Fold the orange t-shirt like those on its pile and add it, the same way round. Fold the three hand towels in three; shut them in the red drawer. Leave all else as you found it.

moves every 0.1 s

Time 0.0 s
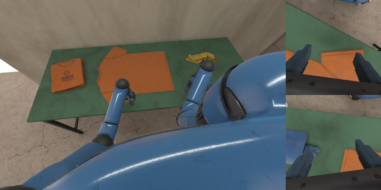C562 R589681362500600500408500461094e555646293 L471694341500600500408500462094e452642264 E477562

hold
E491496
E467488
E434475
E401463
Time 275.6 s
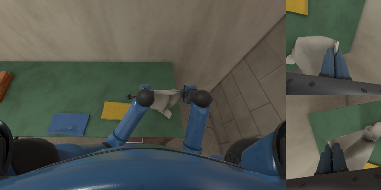C560 R560648348499576565501565424007e552651245 L503648348501576564503436576006e457649263 E500560

R503457520511502500500 L502457520511498499500
R502459519509501500500 L502458519510499500500
R502460519508500500500 L502460519509500500500
R502461519508500500500 L501461519508500500500
R502462519509500500500 L501463519508500500500
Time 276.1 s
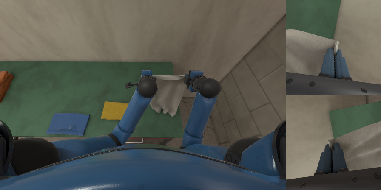C560 R562626358501564577500577436007e554650263 L504626359501564577501423564006e466645273 E500560

R502463518509500500500 L501463518509500500500
R501464517509500500500 L501464517509500500500
R501465517509500500500 L501465517509500500500
R501467517508500500500 L501467517509499500500
R501470516508500500500 L501470516508499500500
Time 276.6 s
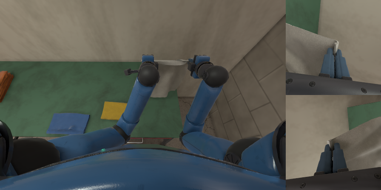C560 R562608367500552585500585448007e557646278 L505608368501552585501415552006e472640282 E500560

R500481510 L500481510505500500500
R500493503502500500500
hold
hold
hold
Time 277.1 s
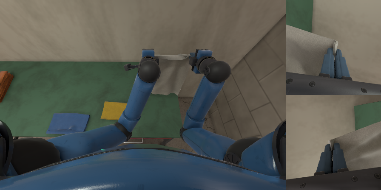C560 R562601371500547588500588453007e557644282 L505602372501547588501412547006e474639284 E500560

hold
L501500500
hold
R500500500
hold
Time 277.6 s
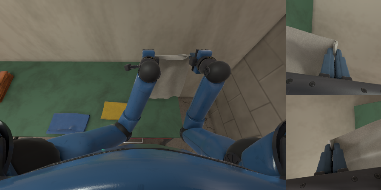C560 R562602371500547588500588453007e557644281 L505602371501547588501412547006e474639284 E500560

hold
hold
hold
hold
hold
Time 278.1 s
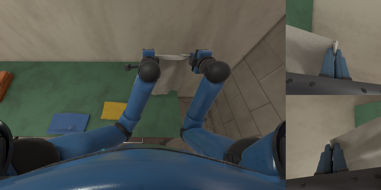C560 R562602371500547588500588453007e557644281 L505602371501547588501412547006e474639284 E500560

hold
hold
hold
hold
hold
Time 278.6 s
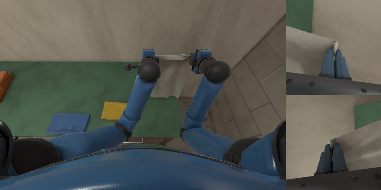C560 R562602371500547588500588453007e557644281 L505602371501547588501412547006e474639284 E500560

hold
hold
hold
hold
hold
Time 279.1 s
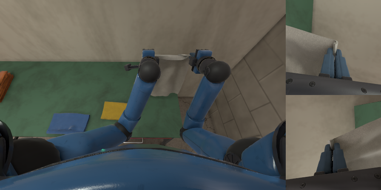C560 R562602371500547588500588453007e557644281 L505602371501547588501412547006e474639284 E500560

hold
hold
hold
hold
hold
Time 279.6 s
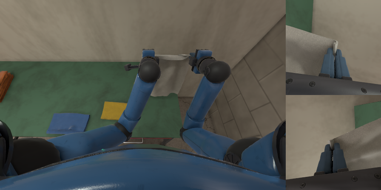C560 R562602371500547588500588453007e557644281 L505602371501547588501412547006e474639284 E500560

hold
hold
hold
hold
hold
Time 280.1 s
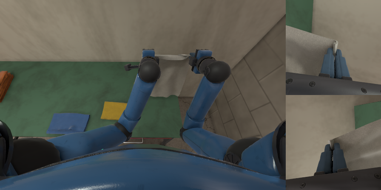C560 R562602371500547588500588453007e557644281 L505602371501547588501412547006e474639284 E500560

hold
hold
hold
hold
hold
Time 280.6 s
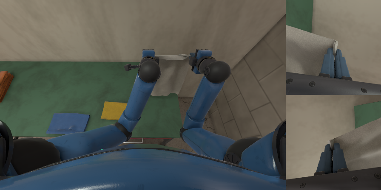C560 R562602371500547588500588453007e557644281 L505602371501547588501412547006e474639284 E500560

hold
hold
hold
hold
hold
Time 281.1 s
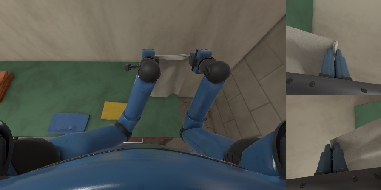C560 R562602371500547588500588453007e557644281 L505602371501547588501412547006e474639284 E500560

hold
hold
hold
hold
hold
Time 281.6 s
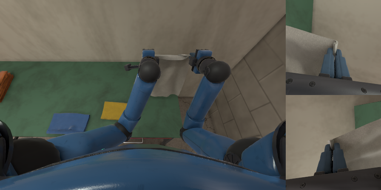C560 R562602371500547588500588453007e557644281 L505602371501547588501412547006e474639284 E500560

hold
hold
hold
hold
hold
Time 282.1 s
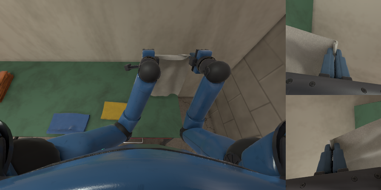C560 R562602371500547588500588453007e557644281 L505602371501547588501412547006e474639284 E500560

hold
hold
hold
hold
hold
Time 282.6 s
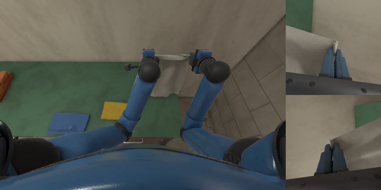C560 R562602371500547588500588453007e557644281 L505602371501547588501412547006e474639284 E500560

R499500503 L500500503
R498500521 L499500521
R496501540 L497501540499500500500
R495503548499500500500 L497503548
R495505546 L497505546499500500500
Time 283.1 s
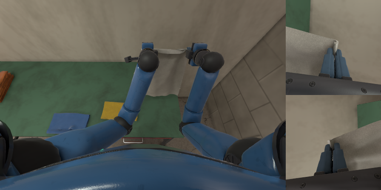C560 R561602385500548588500588452007e556641290 L505603386501548588501412548006e474635292 E500560

R496505538499500500500 L498505538499500500500
R497504528499501500500 L498505529
R498504518 L499505518500501500500
R498505510499500500500 L499505510499501500500
R499508504 L500508504498500500500
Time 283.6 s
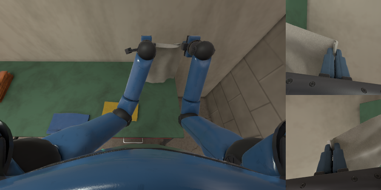C560 R559606399501550587499587450007e556637297 L504606400501550587501413550006e473631299 E500560

R500511501498500500500 L500511501498500500500
R501514499497500500500 L500514499497500500500
R500516499497500500500 L500515499497500500500
R500517498497500500500 L500516498497500500500
R500516496497500500500 L500516496497500500500
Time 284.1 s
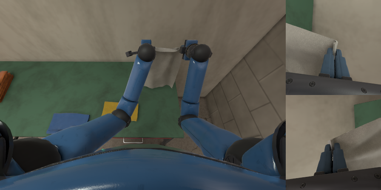C560 R559614399501554584500584446007e555639294 L504614400501555584501416555006e472632297 E500560

R500514491496500500500 L500515491496500500500
R500514486496500500500 L500514486496500500500
R500514479495500500500 L500514478495500500500
R500514472495500500500 L500514472495500500500
R500514469495500500500 L500515469495500500500
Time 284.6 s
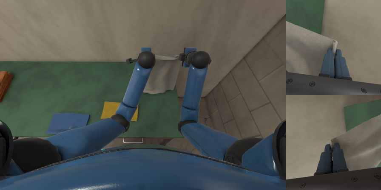C560 R559622390501561579500579439007e555642287 L504622391501561579501421561006e470636291 E500560

R500516469495500500500 L499515469495500500500
R500517470495500500500 L499517470495500500500
R500519470494500500500 L499519471494500500500
R500521471493500500500 L500520471493500500500
R500522470493500500500 L500521470493500500500
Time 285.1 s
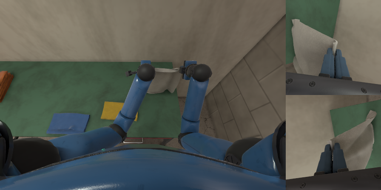C560 R559632374501569573500573431007e554647274 L503632375501569572501428569006e467642281 E500560

R500522469493500500500 L500523469493500500500
R500523468493500500500 L500523468493500500500
R500523468494500500500 L499523468494500500500
R500524468494500500500 L500523468494500500500
R500524469493500500500 L500524469493500500500
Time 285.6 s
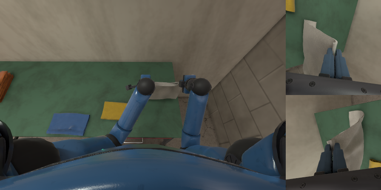C560 R559645357501577564500564423007e553650257 L503645357501577564501436577006e461647270 E500560

R500525470493500500500 L500525470493500500500
R500525470492500500500 L500525470492500500500
R500525470491500500500 L500524470492500500500
R500525470491500500500 L499525470491500500500
R500525470492500500500 L499526470491500501500
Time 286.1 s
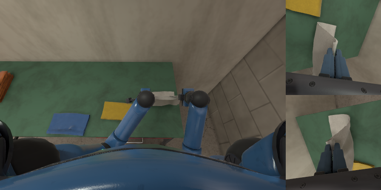C560 R559658340500586552500552414007e552650242 L503659341501586552501448586006e455649260 E500560

R500525470492500500500 L500526470491500500500
R500526471491500500500 L500526471491500500500
R500527471491500500500 L500527471491500500500
R500527471491500500500 L499527471491500500500
R500528471491500500500 L500527471492500500500
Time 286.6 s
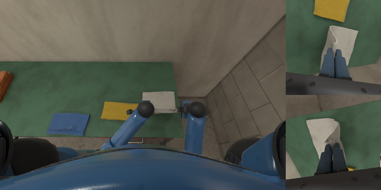C560 R559673324500593538500538407007e550648228 L503673324500593537501463593006e448650253 E500560

R500528471491500500500 L500528471492500500500
R500528471492500500500 L500528470491500500500
R500526473492500500500 L500526473491500500500
R500516483 L499516484
hold
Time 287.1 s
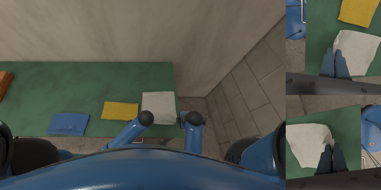C560 R559687310500597525500525403007e548645218 L502687311500597524501476597006e443651248 E500560

R500500500 L500500500
hold
hold
hold
hold
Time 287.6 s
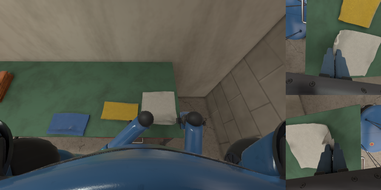C560 R559687310500597525500525403007e548645218 L502687311500597524501476597006e442651247 E500560

hold
hold
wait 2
R500502500 L500502500
R500508500e500508501 L500508500e500508500
R500515499e500517501 L500515499e501517500
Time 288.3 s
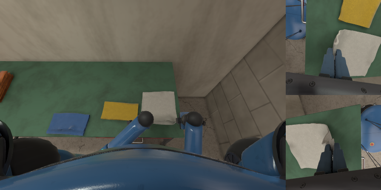C560 R559687310500597525500525403007e548645218 L502687311500597524501476597006e442651248 E500560

R500519500e500522501 L500519499e501521501
R500516500e501518501 L500516500e501518501
R500510500e501511501 L500509501e501510500
R500503500
hold
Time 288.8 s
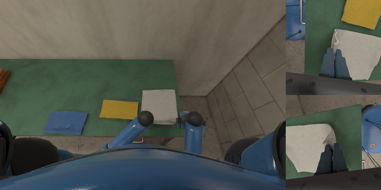C560 R559687310500597525500525403007e548645218 L502687311500597524501476597006e443651248 E500560

hold
hold
hold
hold
R500501501498500500500 L500502501498500500500
R498509507493500500500 L498510507493500500500
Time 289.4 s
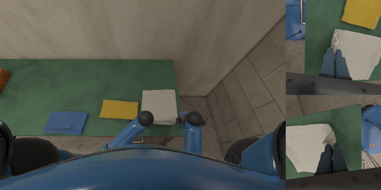C560 R559687310500597524500524403007e548645219 L502687311500597523501477597006e443651248 E500560

R497518515488500500500 L497517514488500500500
R497521519485501500500 L496521519485500500500
R498520520484501500500 L497521520484500500500
R498519519484500500500 L498519519485500500500
R499518518485500500500 L498517518485500500500
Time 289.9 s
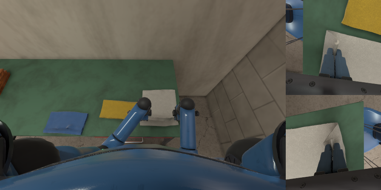C560 R558698319500600497499497400007e552650242 L501698320500600497501503600006e452650259 E500560

R499517517487500500500 L499517517487500500500
R500516518490500500500 L500516518490500500500
R500515519491500500500 L500515519492500500500
R501515519491500500500 L500515519492499500500
R501514519491500500500 L500514519491500500500
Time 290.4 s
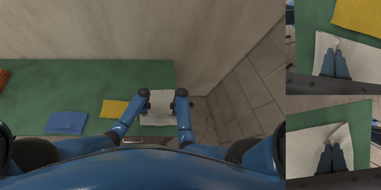C560 R558707330500597476499476403007e553649264 L501707330500597477501523597006e460645276 E500560

R500513519492500500500 L500513519491500500500
R500511518493500500500 L500511518493500500500
R500510517494500500500 L500510517494500500500
R500509516495500500500 L500509517495500500500
R500507515495500500500 L500507515495500500500
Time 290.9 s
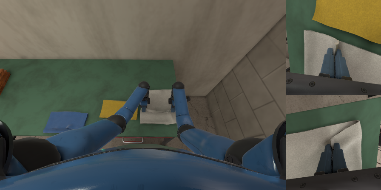C560 R558713339500593463499463407007e554644282 L501713340500593463501537593006e467636293 E500560

R500504510 L500504509
hold
hold
hold
hold
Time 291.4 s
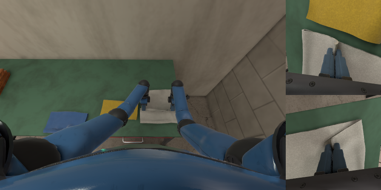C560 R558714342500592461499461408007e554642287 L501714343500592461501539592006e468633298 E500560

hold
hold
hold
R500499500e500505499 L499499500e499507498
Re500511498 Le498514495
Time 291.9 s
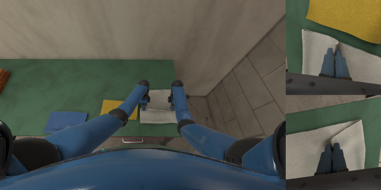C560 R558714342500592461499461408007e554642287 L501714342500592461501539592006e468633297 E500560

Re500516497 Le497519495
Re500517498 Le498519495
Re500516498 Le498518496
Re500513499 L500500500e499514498
R500501500 Le500509499
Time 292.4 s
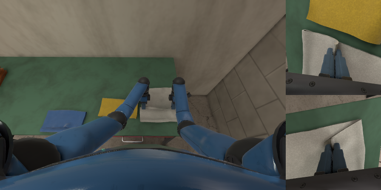C560 R558706342500592461499461408007e554643285 L501706342500592461501539592006e467635295 E500560

R500500499
hold
hold
hold
hold
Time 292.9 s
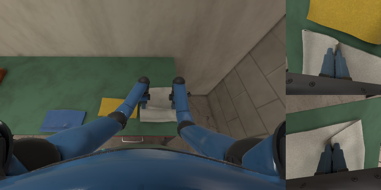C560 R558705342500592461499461408007e554643285 L501705342500592461501539592006e467635295 E500560

R502501502497500500500 L502501501497500500500
R504501502495500500500 L504501502494500500500
R504500502494500500500 L504500502493500500500
R502500502494500500505 L502500501494500500506
R501499501 L501499501496500500500
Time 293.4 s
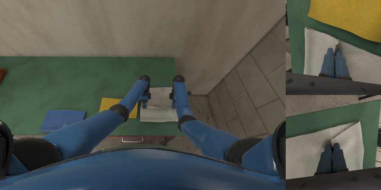C560 R559706343500588453499453412007e555640291 L502706343500588452501548588006e469629302 E500560

L500499500
hold
hold
hold
hold
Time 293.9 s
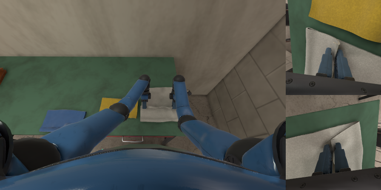C560 R559705343500588453499453412012e555640292 L502705343500587451501549587012e470628304 E500560

hold
hold
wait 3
R500500500
hold
hold
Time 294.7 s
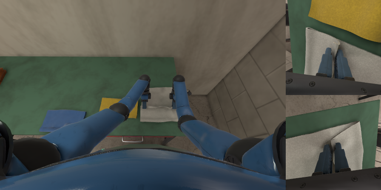C560 R559705343500588453499453412012e555640292 L502705343500587451501549587012e470628303 E500560

hold
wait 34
R500500500500501500508 L500500500500500500508
R500500500499501500500
R501500501498500500517 L500499502500500500517
R502499503498500500500 L500499503
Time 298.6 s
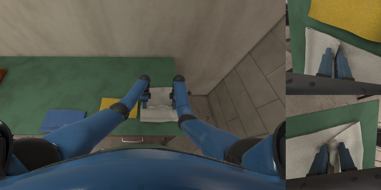C560 R559705343499587451498451413029e555639293 L502705344500587451501549587012e470628304 E500560

R503499504498500500509 L500500504499500500526
R503500504498500500500 L500500504
R503500505498500501500 L500499505
R502499506 L500499506501500500500
R502498508501500500500 L500499507503500500500
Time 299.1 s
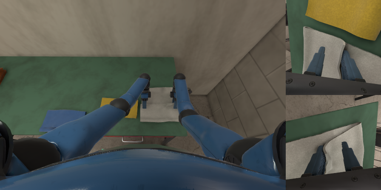C560 R561705346498586448499448414038e556636298 L502705346500587451501549587038e471624308 E500560

R502498508503500499500 L500498509503500500500
R502498509504500500503 L500497509504500500503
R502496509507500500500 L500495510507500500500
R502493509511500500500 L500494508510500500500
R502489508513500500500 L500490508511500500500
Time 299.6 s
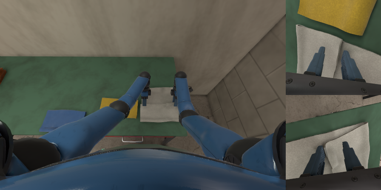C560 R562703350499591459499459409041e556637296 L502703351500592461501539592039e470628304 E500560

R502486508513500500500 L500487508511500500500
R502484509513500500500 L500484509512500500500
R501484509512500499500 L500483508511500500500
R501490505507500499500 L500489505506500500500
hold
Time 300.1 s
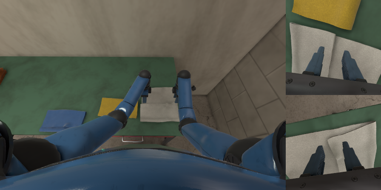C560 R563696355500598479498479402041e556642288 L502696356500598479501521598041e467634296 E500560

R500500500
hold
R500498502 L500499502
R501490511501500500500 L500490510502500500500
R502482521503500500500 L500481519503500500500
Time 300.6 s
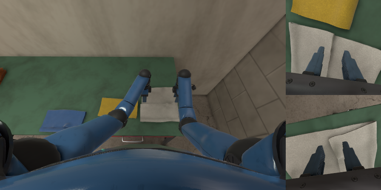C560 R563694357500598479498479402041e556641290 L502694358500598480501520598041e468633297 E500560

R502478526503500500500 L500477524504500500500
R502478526503500500500 L500478525503500500500
R502477526503500500500 L501478525503500500500
R502478525503500500503 L501477524504500500503
R502477525503500500500 L500477523504500500500
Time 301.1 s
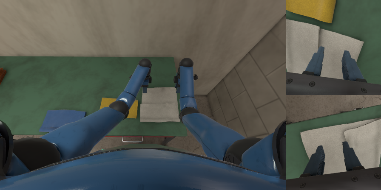C560 R564682371500599485498485401041e557634301 L503682371500599486501514599041e470626306 E500560

R502477525503500500500 L500477523503500500500
R502477525503500500500 L500477524503500500500
R502478526503500500500 L500477524504500500500
R503478526504500500500 L501478524504500500500
R502479524504500500500 L501479522503500500500
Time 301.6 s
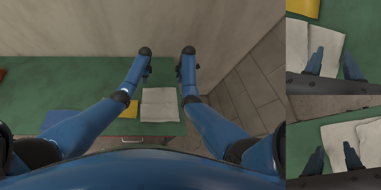C560 R566670385500600491498491400044e558625312 L503670384500600493501507600044e472617315 E500560

R501487514 L500486514502500500500
R500495504
hold
hold
hold
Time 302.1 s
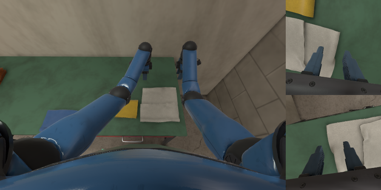C560 R566667389500600493498493400044e559622315 L503666388500600494501506600044e472613317 E500560

hold
R500503500e500504500 L500503500e500504500
R500509500e500510500 L500509500e500510500
R500516499e500516500 L500516500e500516500
R500521500e500519500 L500521500e500520499
